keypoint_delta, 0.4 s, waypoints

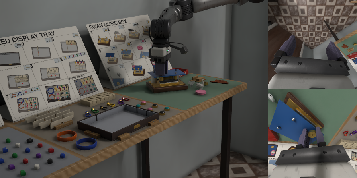R 100 395 1535, 0 100 0, -38 0 -93, 23. L 698 247 1419, 0 100 0, -99 0 14, 94. Base. Camera 479, -1 29 96, 100 3 0

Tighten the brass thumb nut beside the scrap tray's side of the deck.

R501500500518500469478500531 L500500500 B500500500
